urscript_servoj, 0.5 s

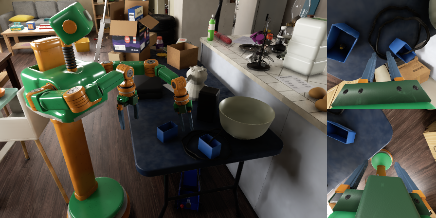R joints 104 0 -81 82 -77 100 -96, 328 34 191, 0 0 -100, 0 -100 0, 80. L joints 93 40 -97 65 89 -71 -42, 509 236 98, 27 -3 -96, 89 38 24, 29. Torso joints 686. Camera 876 -553 743, -46 72 -53, 84 54 0
servoj([1.8150, 0.0056, -1.4215, 1.4271, -1.3493, 1.7509, -1.6827]) # right
rq_move(0) # right
servoj([1.6248, 0.6954, -1.6961, 1.1284, 1.5565, -1.2419, -0.7387]) # left
rq_move(162) # left
set_torso([0.686])

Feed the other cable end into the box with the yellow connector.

servoj([1.8149, 0.0063, -1.4214, 1.4280, -1.3491, 1.7510, -1.6825]) # right
servoj([1.5520, 0.6963, -1.6272, 1.0044, 1.7133, -1.2954, -0.6627]) # left
